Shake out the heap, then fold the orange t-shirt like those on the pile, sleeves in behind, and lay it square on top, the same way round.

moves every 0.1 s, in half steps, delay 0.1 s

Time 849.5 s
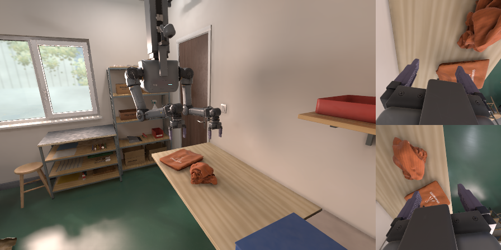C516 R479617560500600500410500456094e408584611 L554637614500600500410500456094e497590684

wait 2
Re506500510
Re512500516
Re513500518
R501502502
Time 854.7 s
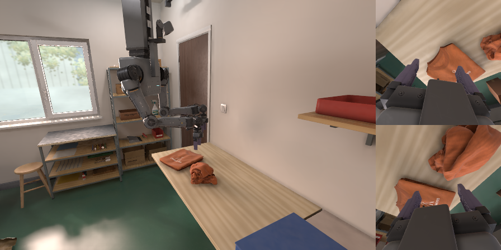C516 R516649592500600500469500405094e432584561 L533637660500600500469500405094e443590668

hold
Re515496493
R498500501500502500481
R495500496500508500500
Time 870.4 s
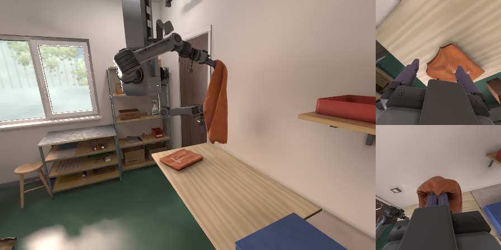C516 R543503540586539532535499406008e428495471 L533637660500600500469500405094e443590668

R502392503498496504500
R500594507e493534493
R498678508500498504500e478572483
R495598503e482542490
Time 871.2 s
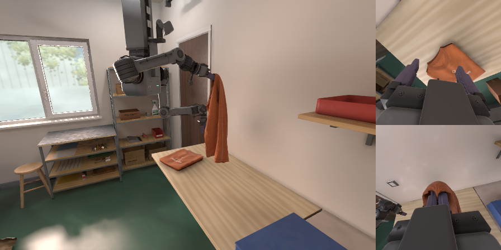C516 R543514541584542534537500407008e428499470 L533637660500600500469500405094e443590668

hold
hold
hold
hold
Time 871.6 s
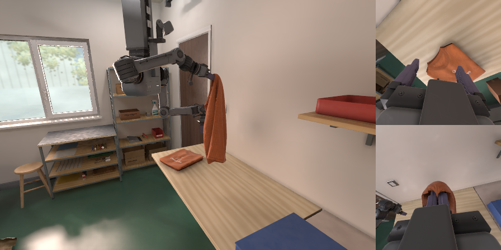C516 R543514542584542534537500407008e428499470 L533637660500600500469500405094e443590668

hold
hold
hold
hold
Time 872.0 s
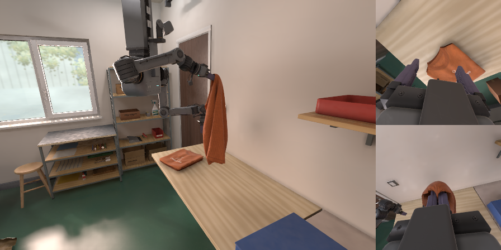C516 R543514542584542534537500407008e428499470 L533637660500600500469500405094e443590668

hold
hold
hold
hold
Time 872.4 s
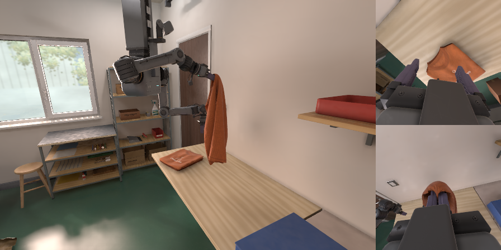C516 R543514542584542534537500407008e428499470 L533637660500600500469500405094e443590668

hold
hold
hold
hold
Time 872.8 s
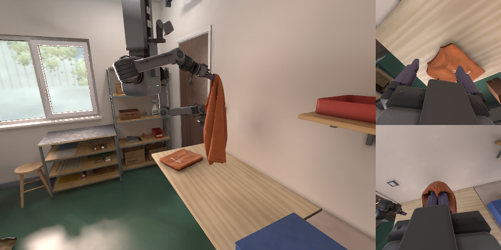C516 R543514542584542534537500407008e428499470 L533637660500600500469500405094e443590668

hold
hold
hold
hold
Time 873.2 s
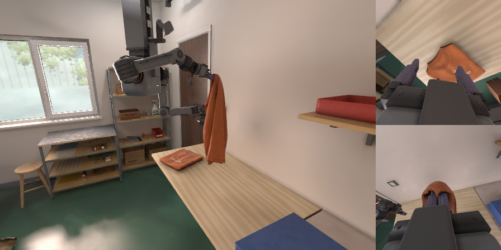C516 R543514542584542534537500407008e428499470 L533637660500600500469500405094e443590668

hold
hold
hold
hold
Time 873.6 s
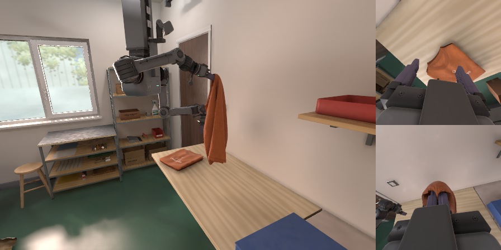C516 R543514542584542534537500407008e428499470 L533637660500600500469500405094e443590668

hold
hold
hold
hold
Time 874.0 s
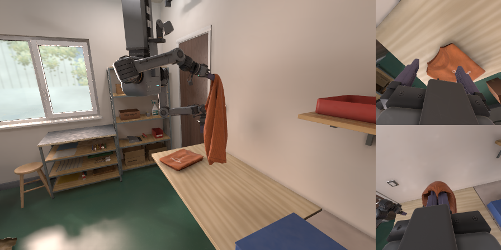C516 R543514542584542534537500407008e428499470 L533637660500600500469500405094e443590668

hold
hold
hold
hold
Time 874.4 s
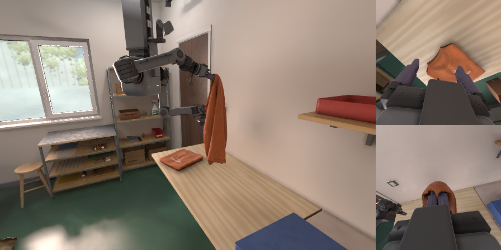C516 R543514542584542534537500407008e428499470 L533637660500600500469500405094e443590668

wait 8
Le501502486
Le501502476
Le503500475
Le505498478
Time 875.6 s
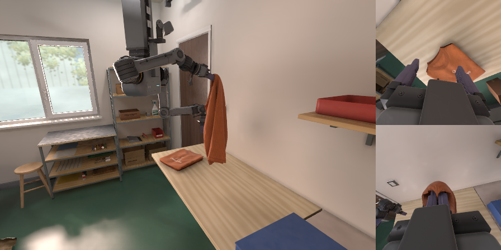C516 R543514542584542534537500407008e428499470 L533637660500600500469500405094e443590665

Le507498477
Le511498477
Le513498476
Le516496476
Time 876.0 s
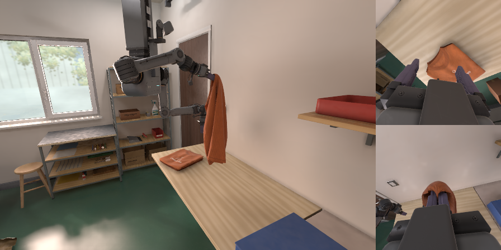C516 R543514542584542534537500407008e428499470 L533637660500600500469500405094e444589660

Le518496475
L500502493497502499500
L500504484494506494500
L498510471488510488500
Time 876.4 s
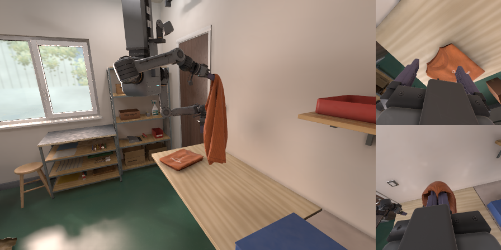C516 R543514542584542534537500407008e428499470 L533637659501600499468499405094e447589656

L500514458483516484500
L500514451481518481500
L499514449480518479500e478498490
R500500500 L499516449479518480500e482498497
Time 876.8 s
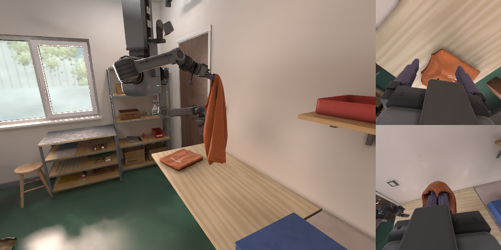C516 R543514542584542534537500407008e428499470 L533640650513598486456493410094e442589653

L499516449480518482500
L498514447480518482500
L499512449479520480500
L499512449480518479500
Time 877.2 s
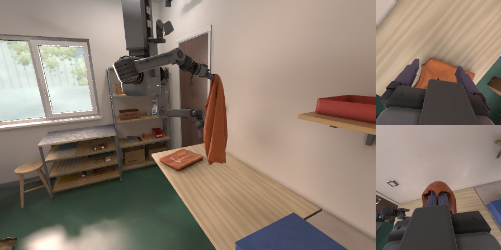C516 R543514542584542534537500407008e428499470 L532643638523592468443486419094e437589654

L497514450480518479500e479502527
L497514450479518480500e487504536
L499512452479518480500e491502531
L497512450481518481500
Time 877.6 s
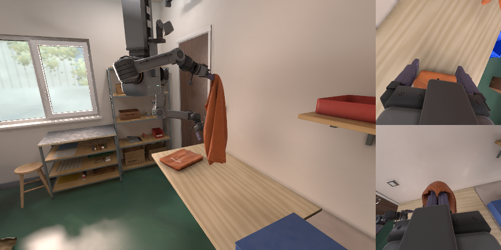C516 R543514542584542534537500407008e428499470 L532646627531582451430485430094e433589660

L496512448481518481500
L496510448479518480500
L496510451479518480500
L496512451480520479500
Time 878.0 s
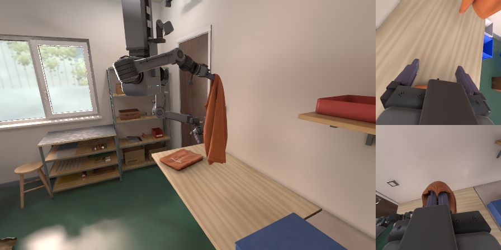C516 R543514542584542534537500407008e428499470 L531649616534568435419486443094e433589662

L496512451480520479500
L495510449480518482500
L495510449480518482500
L494510452480518482500
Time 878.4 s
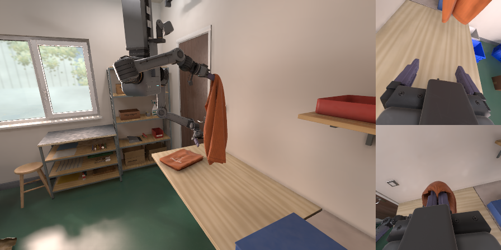C516 R543514542584542534537500407008e428499470 L530651604532552421410491458094e437589663

L494510452481518481500
L495508458482516483500
L496506470487512487500
L497502483493506493500
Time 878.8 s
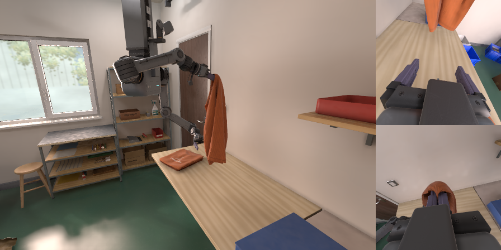C516 R543514541584542534537500407008e428499470 L529653595527536411405499470094e446589664

hold
L500500500
hold
hold
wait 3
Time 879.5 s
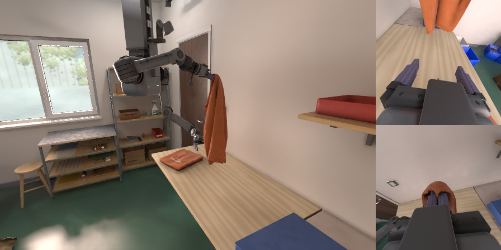C516 R543514542584542534537500407008e428499470 L528653594527534410404500472094e449589664

Le504502521
Le507502542
L501500502e509500549
Le513498563
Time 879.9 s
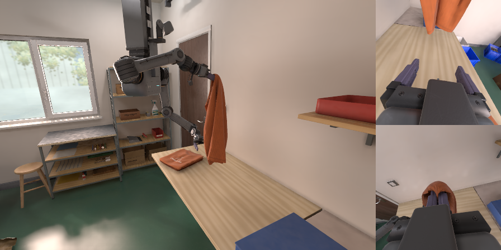C516 R543514542584542534537500407008e428499470 L529653594527534410404500471094e449589667

Le513496555
Le515494547
Le518492545
Le522490543
